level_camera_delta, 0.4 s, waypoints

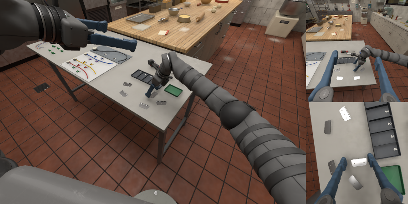R -4 529 564, -32 92 24, 60 0 80, 71. L -109 153 407, 58 39 71, 73 14 -67, 124. Camera 565, 0 75 67, 100 0 0

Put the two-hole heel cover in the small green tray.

R498513507500503500500 L500500500
